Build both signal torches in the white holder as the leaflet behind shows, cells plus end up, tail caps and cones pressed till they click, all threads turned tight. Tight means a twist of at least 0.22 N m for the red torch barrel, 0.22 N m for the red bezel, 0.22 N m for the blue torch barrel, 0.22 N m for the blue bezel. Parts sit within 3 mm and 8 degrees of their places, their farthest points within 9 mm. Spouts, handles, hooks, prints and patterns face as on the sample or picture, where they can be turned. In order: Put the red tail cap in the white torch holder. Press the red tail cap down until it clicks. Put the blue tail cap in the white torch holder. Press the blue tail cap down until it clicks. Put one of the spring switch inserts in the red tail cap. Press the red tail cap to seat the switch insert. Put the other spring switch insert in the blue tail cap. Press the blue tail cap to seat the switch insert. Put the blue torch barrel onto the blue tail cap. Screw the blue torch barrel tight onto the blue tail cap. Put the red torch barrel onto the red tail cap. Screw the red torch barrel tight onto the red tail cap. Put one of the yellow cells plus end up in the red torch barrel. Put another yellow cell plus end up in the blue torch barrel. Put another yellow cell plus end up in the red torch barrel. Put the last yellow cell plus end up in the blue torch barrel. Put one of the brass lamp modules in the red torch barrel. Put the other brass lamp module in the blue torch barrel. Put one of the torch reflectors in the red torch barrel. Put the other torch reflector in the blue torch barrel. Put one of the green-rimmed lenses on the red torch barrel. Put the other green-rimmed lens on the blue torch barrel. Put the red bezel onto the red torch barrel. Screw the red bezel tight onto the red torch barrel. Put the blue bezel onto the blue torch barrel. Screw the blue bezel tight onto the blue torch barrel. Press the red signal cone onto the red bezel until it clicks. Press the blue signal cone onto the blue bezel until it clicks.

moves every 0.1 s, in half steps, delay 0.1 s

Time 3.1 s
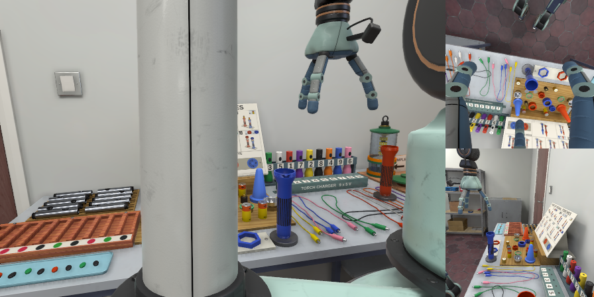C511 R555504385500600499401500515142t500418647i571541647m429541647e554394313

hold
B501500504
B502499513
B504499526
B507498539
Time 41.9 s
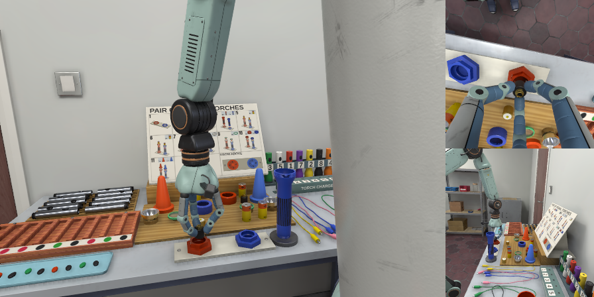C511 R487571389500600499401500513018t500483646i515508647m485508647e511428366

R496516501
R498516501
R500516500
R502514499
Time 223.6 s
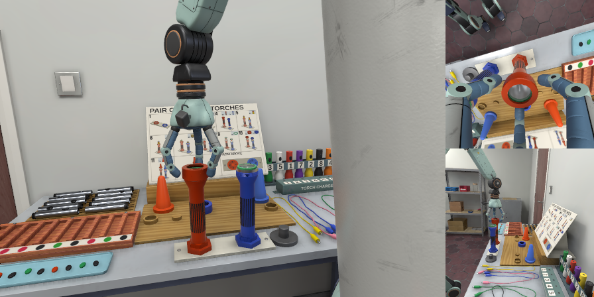C511 R486537389501600500412501547065t500459646i535520646m465520646e525408349

R500500500498386501500
R500500500500384500500
R500500500500386500500
R500500500500384500500
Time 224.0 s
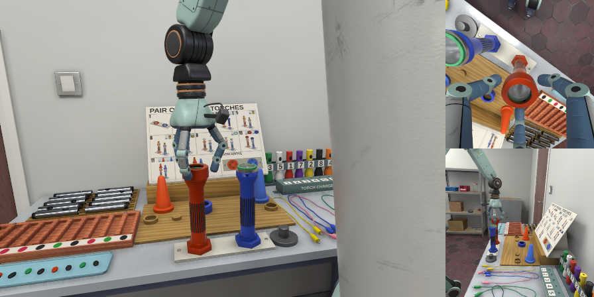C511 R486537389501600500408500462065t500459646i535520646m465520646e525408349

R500500500500386500500
R500500500500386500500
R500500500500386500500
R500500500500384500500
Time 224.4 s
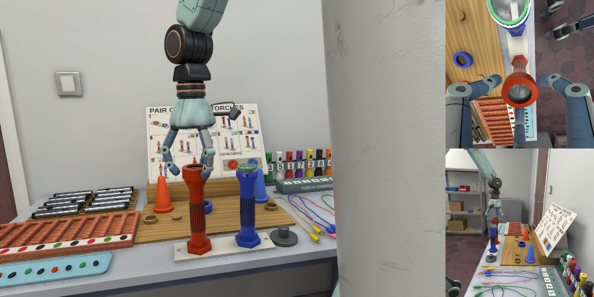C511 R486537389501600499468500405065t500459646i535520646m465520646e525408349

R500500500500388500500
R500500500500410500500
R500500500500434500500
R500500500500466500500
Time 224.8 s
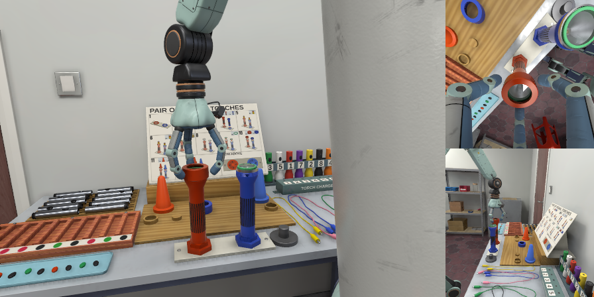C511 R486537389501600500542499409065t500459646i535520646m465520646e525408349

hold
R500500500500498500500
hold
hold
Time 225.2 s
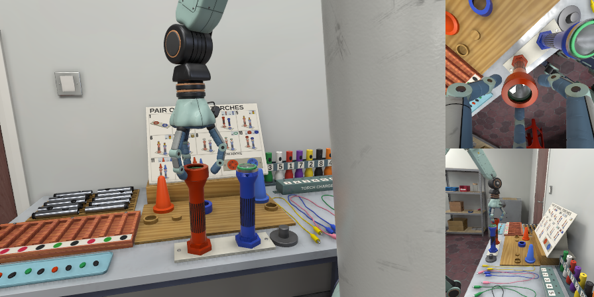C511 R486537389501600500551499414065t500459646i535520646m465520646e525408349

Rt500505500i496498500m504498500
hold
Ri496498500m504498500
Rt500505500i496498500m504498500
Rt500505500i496498500m504498500
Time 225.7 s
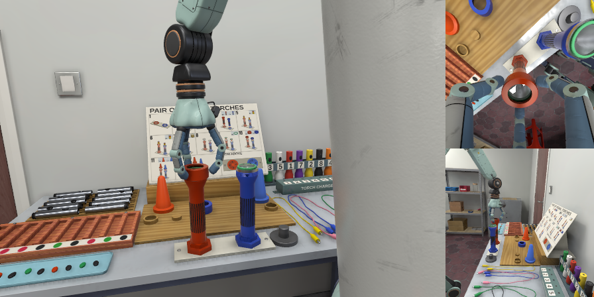C511 R486537389501600500550499414057t500464646i532519646m468518646e525408349

Rt500501500i499499500m504498500
Rt500503499i496497499m505497499
Rt500509497i488493496m512493496
Rt500515495i481489493m518489493
Rt500516495i480489492m519489492
R500500500500504500500i481489493
R500500500500526500500
R500500500500552500500
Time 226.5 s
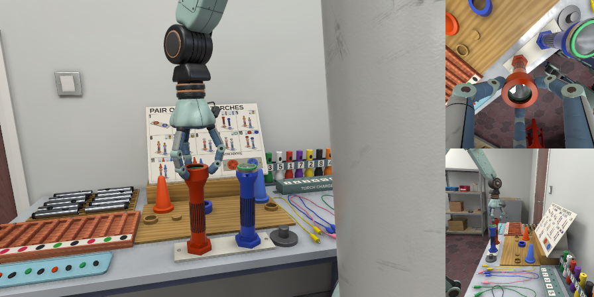C511 R486537389501600500549499413052t500466646i530517646m471517646e525408349

R500500500500582500500
R500500500500604500500
R500500500500614500500
R500500500500618500500
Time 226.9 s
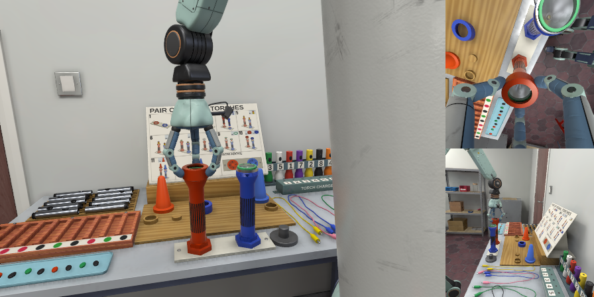C511 R486537389501600499494500400052t500466646i530517646m471517646e525408349

R500500500500618500500
R500500500500616500500
R500500500500616500500
R500500500500618500500
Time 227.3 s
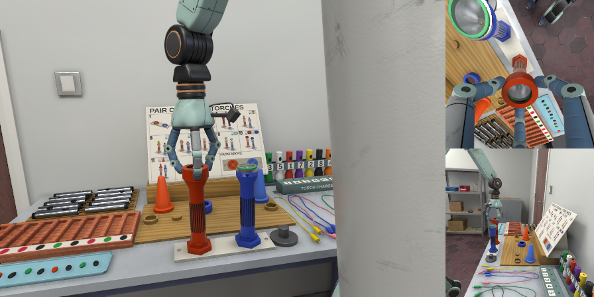C511 R486537389501600499419500441052t500466646i530517646m471517646e525408349

R500500500500616500500
R500500500500618500500
R500500500500616500500
R500500500500616500500
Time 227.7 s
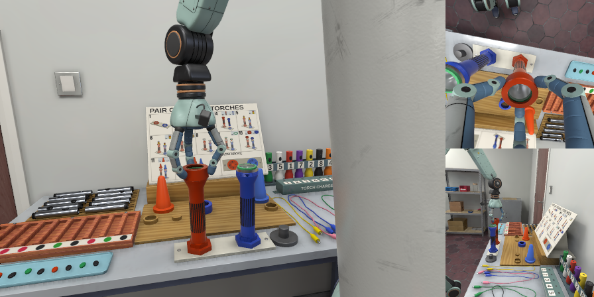C511 R486537389500600499404501526052t500466646i530517646m471517646e525408349

R500500500500616500500
R500500500500616500500
R500500500500616500500
R500500500500616500500
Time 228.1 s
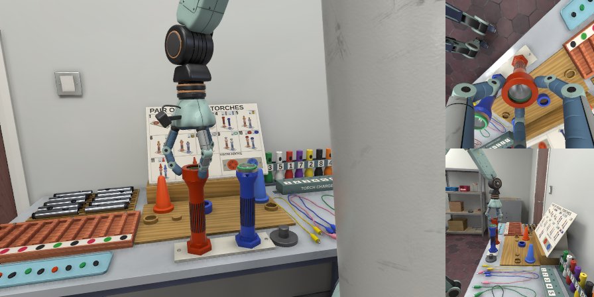C511 R486537389500600499459501591052t500466646i530517646m471517646e525408349

R500500500500620500500
R500500500500616500500
R500500500500618500500
R500500500500616500500
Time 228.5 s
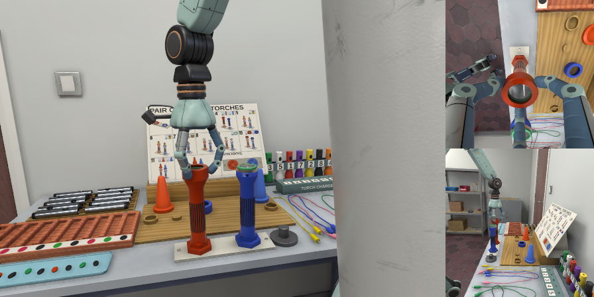C511 R486537389500600500545500589052t500466646i530517646m471517646e525408349

R500500500500618500500
R500500500500616500500
R500500500499614498500
R500500500499612498500
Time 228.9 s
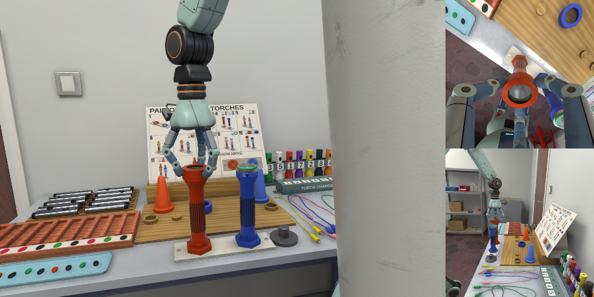C511 R486537389500600500598500521052t500466646i530517646m471517646e525408349

R500500500500594500500
R500500500500566500500i480490493m518489493
R500500500500536500500
hold
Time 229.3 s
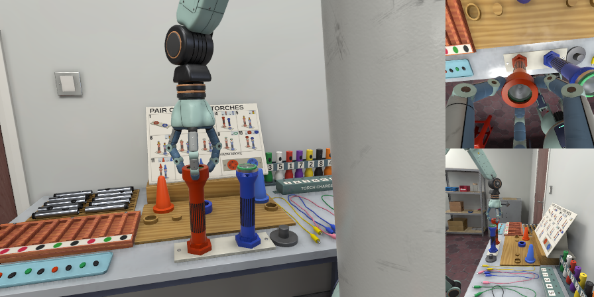C511 R486537389501600499589499454052t500466646i530517646m471517646e525408349

hold
Rt500511497i485492495m514492495
R500500500500498500500t500504499i495497499m505497499
R500500500500494500500t500499500i501500500m499501500
R500500500500486500500t500497500i503502500m498502500
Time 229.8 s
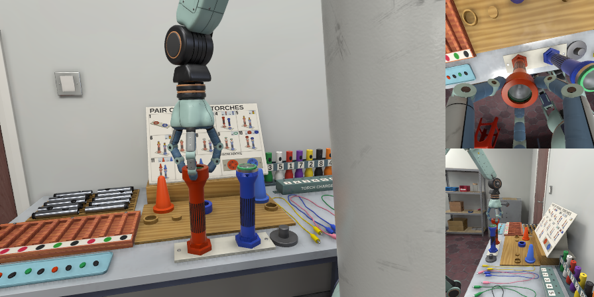C511 R486537389501600500587499451052t500466646i530518646m470517646e525408349

R500500500500464500500t500495500i504502500m496502500
R500500500500440500500m497502500
R500500500500414500500
R500500500500396500500m498501500
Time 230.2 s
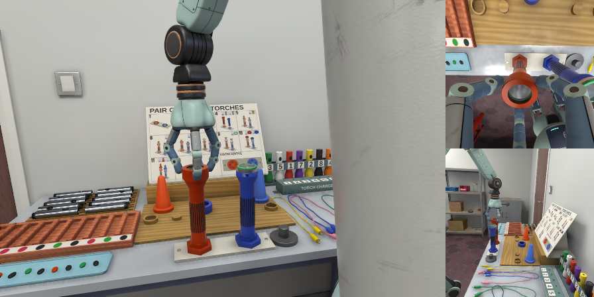C511 R486537389501600500597499476061t500462646i533520646m467519646e525408349

R500500500500386500500t500499500i501500500m499501500
R500500500500384500500
R500500500500386500500
R500500500500386500500
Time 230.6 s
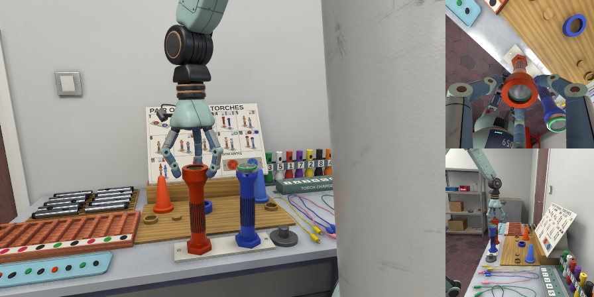C511 R486537389501600500583499555063t500460646i534520646m465520646e525408349

R500500500500386500500
R500500500500386500500
R500500500499384498500
R500500500499384498500
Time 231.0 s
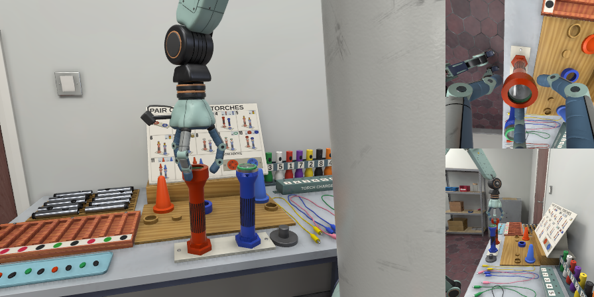C511 R486537389500600500512500599064t500460646i534520646m465520646e525408349

R500500500498386501500
R500500500498384501500
R500500500500386500500
R500500500500386500500
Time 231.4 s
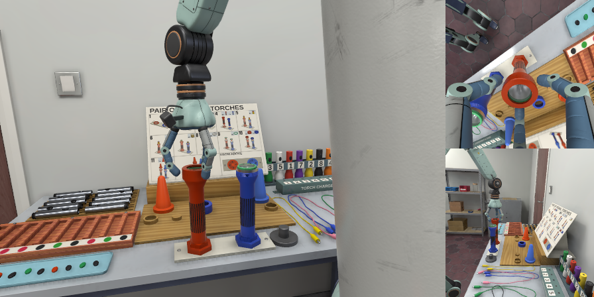C511 R486537389501600499431501572064t500460646i534520646m465520646e525408349

R500500500500386500500
R500500500500388500500
R500500500500386500500
R500500500500384500500
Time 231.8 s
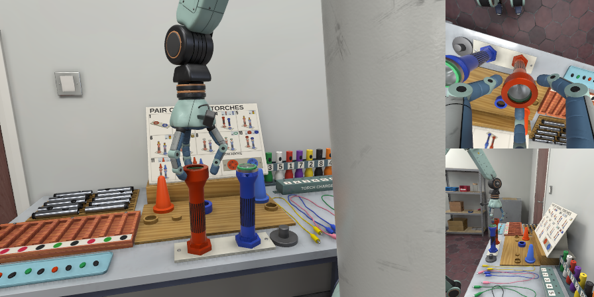C511 R486537389500600500400500495064t500460646i534520646m465520646e525408349

R500500500500384500500
R500500500500386500500
R500500500500386500500
R500500500500386500500
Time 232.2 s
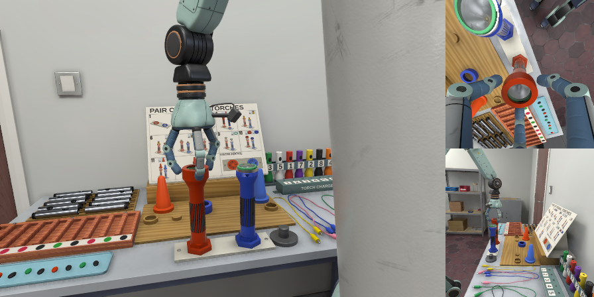C511 R486537389500600500440500420064t500460646i534520646m465520646e525408349

R500500500500386500500
R500500500500388500500
R500500500500410500500
R500500500500434500500
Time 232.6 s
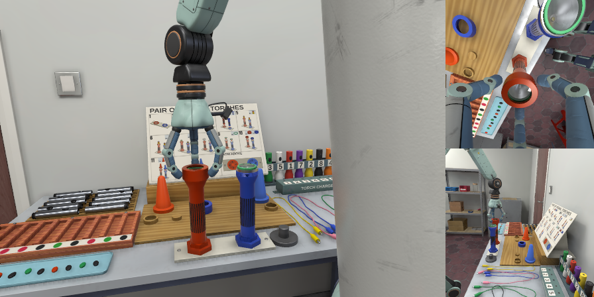C511 R486537389501600499521499402064t500460646i534520646m465520646e525408349

R500500500500466500500
hold
hold
Rt500504500i496498500m504498500
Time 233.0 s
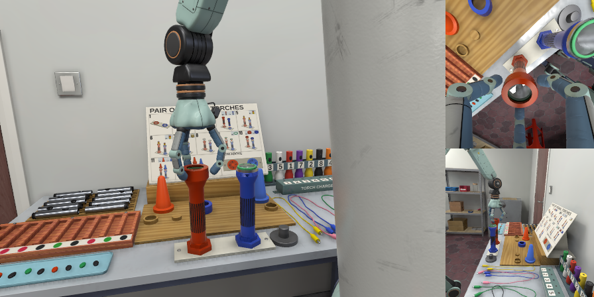C511 R486537389501600499550499413064t500460646i534520646m465520646e525408349

R500500500500500500500
Rt500504500m504498500
Rt500504500i496498500m504498500
Rt500504500i496498500m504498500
Rt500500501i499500500m501500500
Rt500505499i493496498m508495498
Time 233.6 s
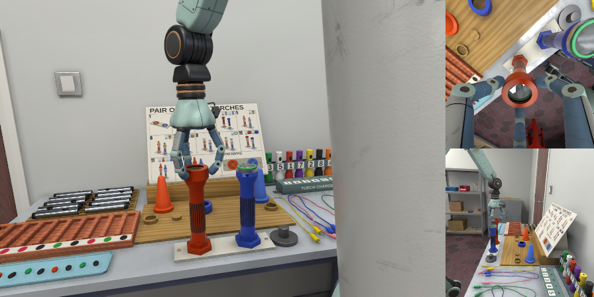C511 R486537389501600499550499413055t500464647i531518647m470518647e525408349

Rt500512497i485491495m515491495
R500500500500504500500t500516494i480488492m520488492
R500500500500524500500
R500500500500550500500t500515495
R500500500500582500500
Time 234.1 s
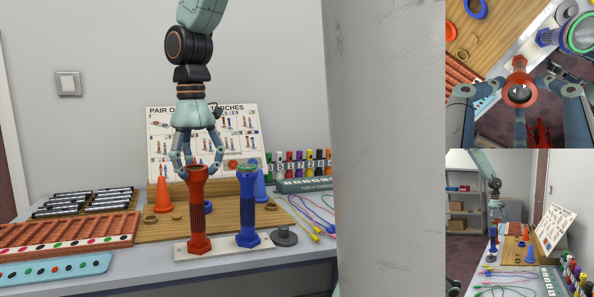C511 R486537389501600499539499408052t500466646i529517646m471517646e525408349

R500500500500606500500i481490493
R500500500502614499500
R500500500502614499500
R500500500500616500500
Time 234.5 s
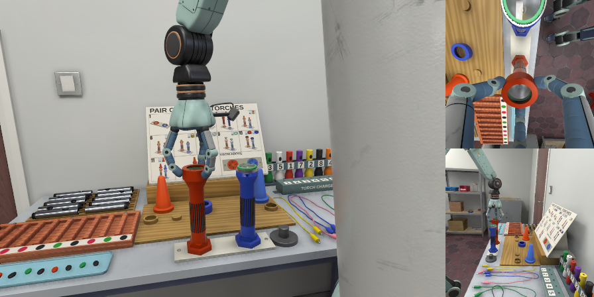C511 R486537389501600500462500408052t500466646i529517646m471517646e525408349

R500500500500616500500
R500500500500616500500
R500500500500618500500
R500500500500616500500
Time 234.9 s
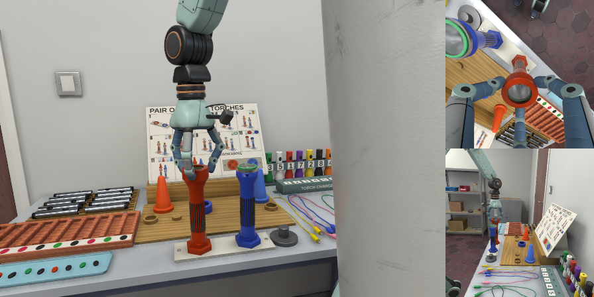C511 R486537389501600500404500471052t500466646i529517646m471517646e525408349

R500500500500616500500
R500500500500616500500
R500500500500618500500m517488493
R500500500500616500500
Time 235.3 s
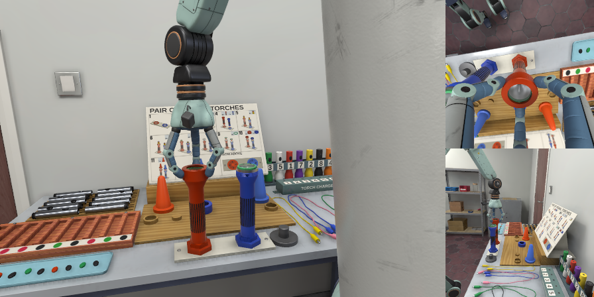C511 R486537389501600500417501556052t500466646i529517646m471517646e525408349

R500500500500618500500
R500500500500618500500
R500500500500616500500
R500500500500616500500
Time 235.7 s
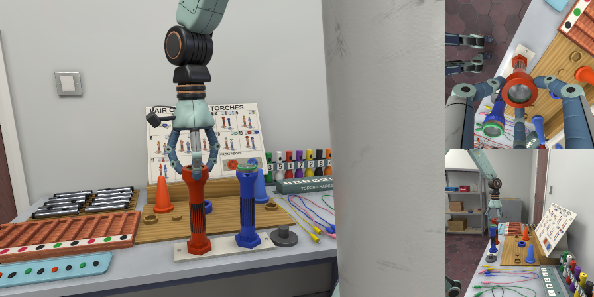C511 R486537389501600500491500600052t500466646i529517646m471517646e525408349

R500500500500616500500
R500500500500618500500
R500500500500616500500
R500500500500616500500
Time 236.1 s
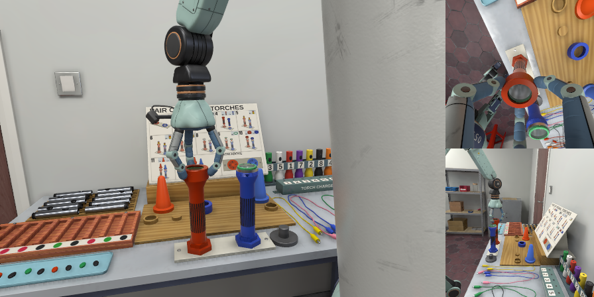C511 R486537389501600500571500570052t500466646i529517646m471517646e525408349

R500500500500618500500
R500500500500616500500
R500500500500610500500
R500500500500592500500
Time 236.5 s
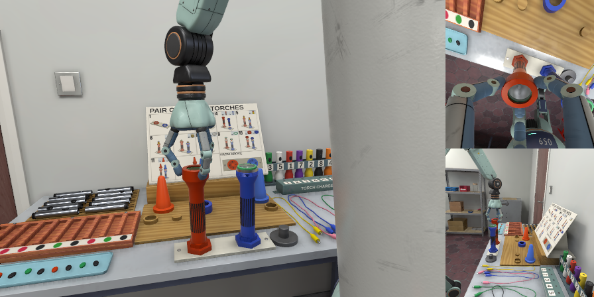C511 R486537389501600499599499489052t500466646i529517646m471517646e525408350

R500500500500566500500
R500500500500536500500
hold
hold
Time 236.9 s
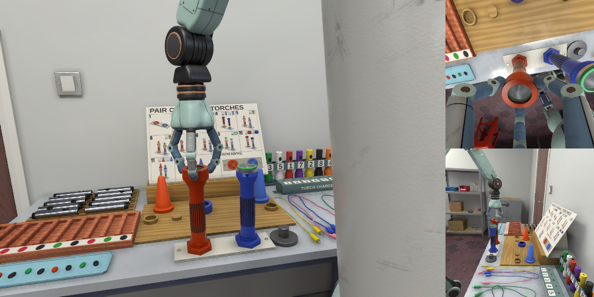C511 R486537389501600499587499450052t500466646i529517646m471517646e525408350

Rt500511497i486492495m513490495
R500500500500498500500t500504499i495497499m505497499
R500500500500494500500t500499500i501500500m499501500
R500500500500486500500t500497500i503502500m498502500
R500500500500464500500t500495500i504502500m496503500
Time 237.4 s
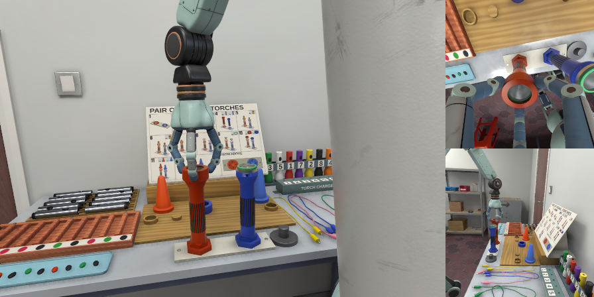C511 R486537389501600499588499452054t500465646i530517646m470517647e525408350

R500500500500438500500m497502500
R500500500500412500500t500498500i503501500m497502500
R500500500500394500500i502501500
R500500500500386500500
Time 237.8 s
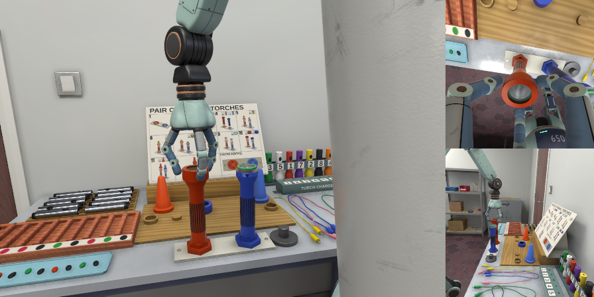C511 R486537389501600500600499494062t500460646i533519646m466520647e525408350

R500500500500386500500t500499500
R500500500500386500500
R500500500500386500500
R500500500498384501500
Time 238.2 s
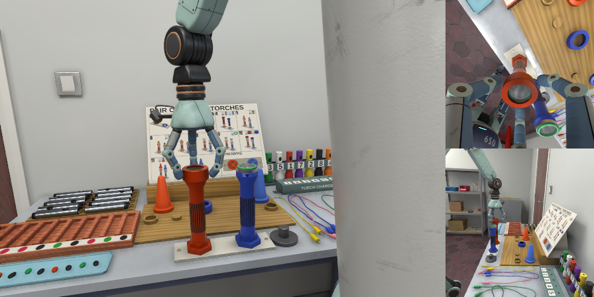C511 R486537389501600500569499573064t500460646i534520646m466520647e525408349

R500500500498382501500
R500500500500384500500
R500500500500390500500
R500500500500410500500
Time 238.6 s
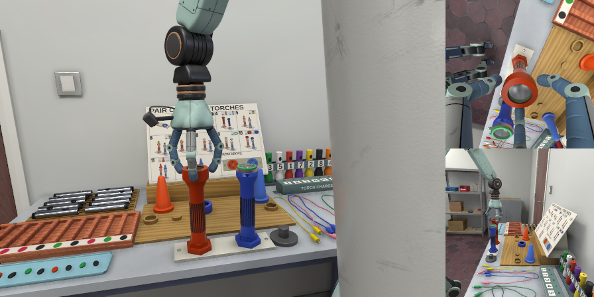C511 R486537389501600500487500599064t500459646i534520646m466520647e525408349

R500500500500436500500
R500500500500464500500
hold
hold
